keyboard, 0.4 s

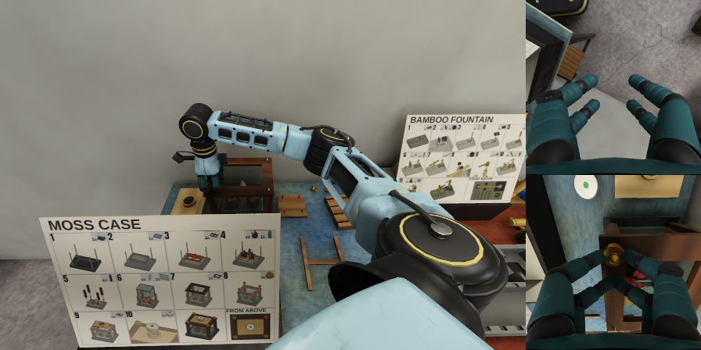R -150 447 412, 0 100 1, -1 -1 100, 18, tips 18 -16 130, 19 18 131, -19 5 126, -19 -5 126. L -550 402 -23, 0 100 1, -84 0 -55, 36, tips 19 26 131, 19 -26 131, -19 -26 131, -19 26 131. Base. Head -39 44. Camera 654, 0 70 72, 100 0 0

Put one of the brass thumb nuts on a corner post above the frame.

R> f4 s1 x15
